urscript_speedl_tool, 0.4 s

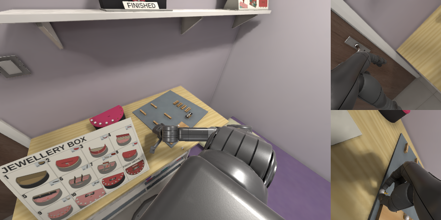R -16 606 377, 20 96 19, -70 0 71, 2, tips 15 34 124, 16 58 125, 7 45 63, -10 42 57, -22 42 51. L -736 348 83, 1 100 -1, 35 -1 -94, 96, tips 15 13 123, 23 -104 125, 6 -106 126, -10 -40 66, -21 -39 59. Base. Head -47 43. Camera 629, 1 70 72, 100 -2 0

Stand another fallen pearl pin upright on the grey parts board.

speedl(in_tool([-0.012, 0.000, -0.042, 0.00, 0.00, 0.00]), a=5) # right
rq_move(255) # right
set_thumb([0.000, 0.000, 0.000]) # right
set_index([0.000, 0.000, 0.000]) # right
set_middle([0.000, 0.002, -0.001]) # right
set_ring([0.000, 0.003, -0.003]) # right
set_little([0.000, 0.000, 0.000]) # right
speedl(in_tool([0.000, 0.000, 0.000, 0.00, 0.00, 0.00]), a=5) # left
rq_move(0) # left
set_thumb([0.000, 0.000, 0.000]) # left
set_index([0.000, 0.000, 0.000]) # left
set_middle([0.000, 0.000, 0.000]) # left
set_ring([0.000, 0.000, 0.000]) # left
set_little([0.000, 0.000, 0.000]) # left
set_base([0.000, 0.000, 0.000])
set_head([0.00, 0.00])
